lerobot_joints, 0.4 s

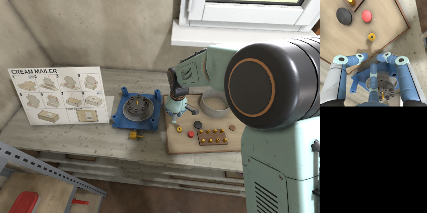R joints -34 35 96 -4 44 -94, 428 300 937, -1 0 -100, -65 76 1, 22, tips 0 -23 144, 15 8 143, -15 9 143. Torso joints 302. Base. Camera 40 234 1545, 56 20 -81, 33 -94 0
{"j1.pos": -34.2, "j2.pos": 35.2, "j3.pos": 96.1, "j4.pos": -4.3, "j5.pos": 43.9, "j6.pos": -93.6, "grip.pos": 15, "thumb_x.pos": 0.0, "thumb_y.pos": -22.8, "thumb_z.pos": 143.7, "index_x.pos": 14.7, "index_y.pos": 8.4, "index_z.pos": 143.0, "middle_x.pos": -14.8, "middle_y.pos": 8.7, "middle_z.pos": 142.9, "t1.pos": 301.9, "forward.pos": 0.0, "left.pos": 0.0, "turn_left.pos": 0.0}

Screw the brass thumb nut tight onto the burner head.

{"j1.pos": -31.5, "j2.pos": 36.9, "j3.pos": 101.2, "j4.pos": -4.9, "j5.pos": 37.1, "j6.pos": -117.1, "grip.pos": 28, "thumb_x.pos": 0.0, "thumb_y.pos": -28.1, "thumb_z.pos": 146.9, "index_x.pos": 24.7, "index_y.pos": 13.9, "index_z.pos": 146.7, "middle_x.pos": -23.9, "middle_y.pos": 13.8, "middle_z.pos": 146.6, "t1.pos": 301.9, "forward.pos": 0.0, "left.pos": 0.0, "turn_left.pos": 0.0}
